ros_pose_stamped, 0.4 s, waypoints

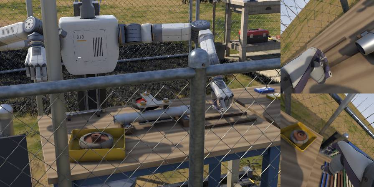R 609 -205 223, 0 0 -100, 100 0 0, 45, tips 15 17 124, 24 76 126, 6 77 125, -10 40 66, -21 39 59. L 560 512 22, 0 0 -100, -98 -19 0, 3, tips 18 -34 105, 19 -60 108, 7 -44 64, -9 -41 57, -21 -40 52. Base. Camera 2090 -86 651, -94 16 -31, 17 98 -2
right_pose: {position: {x: 0.6090, y: -0.2051, z: 0.2228}, orientation: {x: 0.708, y: 0.706, z: 0.000, w: 0.000}}
right_gripper: {position: 0.0446}
right_thumb: {thumb_x: 0.0147, thumb_y: 0.0168, thumb_z: 0.1241}
right_index: {index_x: 0.0237, index_y: 0.0762, index_z: 0.1256}
right_middle: {middle_x: 0.0062, middle_y: 0.0767, middle_z: 0.1249}
right_ring: {ring_x: -0.0098, ring_y: 0.0400, ring_z: 0.0659}
right_little: {little_x: -0.0213, little_y: 0.0388, little_z: 0.0593}
left_pose: {position: {x: 0.5596, y: 0.5119, z: 0.0224}, orientation: {x: -0.770, y: 0.638, z: 0.001, w: 0.001}}
left_gripper: {position: 0.0032}
left_thumb: {thumb_x: 0.0177, thumb_y: -0.0337, thumb_z: 0.1053}
left_index: {index_x: 0.0187, index_y: -0.0600, index_z: 0.1079}
left_middle: {middle_x: 0.0065, middle_y: -0.0437, middle_z: 0.0640}
left_ring: {ring_x: -0.0094, ring_y: -0.0411, ring_z: 0.0573}
left_little: {little_x: -0.0211, little_y: -0.0403, little_z: 0.0520}
base: {forward: 0.0000, left: 0.0000, turn_left: 0.000}

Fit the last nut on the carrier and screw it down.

right_pose: {position: {x: 0.6089, y: -0.2051, z: 0.2231}, orientation: {x: 0.708, y: 0.706, z: 0.000, w: 0.000}}
right_gripper: {position: 0.0445}
right_thumb: {thumb_x: 0.0148, thumb_y: 0.0169, thumb_z: 0.1242}
right_middle: {middle_x: 0.0063, middle_y: 0.0766, middle_z: 0.1249}
right_ring: {ring_x: -0.0098, ring_y: 0.0401, ring_z: 0.0652}
right_little: {little_x: -0.0210, little_y: 0.0389, little_z: 0.0585}
left_pose: {position: {x: 0.5603, y: 0.4812, z: 0.1086}, orientation: {x: -0.800, y: 0.600, z: 0.001, w: 0.001}}
left_gripper: {position: 0.0000}
left_thumb: {thumb_x: 0.0188, thumb_y: -0.0413, thumb_z: 0.1013}
left_index: {index_x: 0.0201, index_y: -0.0503, index_z: 0.1031}
left_middle: {middle_x: 0.0065, middle_y: -0.0447, middle_z: 0.0624}
left_ring: {ring_x: -0.0104, ring_y: -0.0419, ring_z: 0.0566}
left_little: {little_x: -0.0210, little_y: -0.0414, little_z: 0.0512}
